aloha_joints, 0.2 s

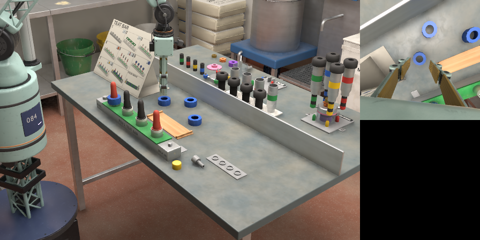R joints -30 37 116 -1 29 4, 613 336 89, -2 -2 -100, 46 -89 1, 71. Torso joints 123. Base. Camera 1460 -1376 939, -36 80 -47, 91 41 0
[-0.526, 0.643, 2.022, -0.014, 0.504, 0.063, 0.40, 0.123, 0.000, 0.000, 0.000]

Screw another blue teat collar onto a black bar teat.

[-0.526, 0.669, 2.040, -0.005, 0.433, 0.004, 0.40, 0.123, 0.000, 0.000, 0.000]
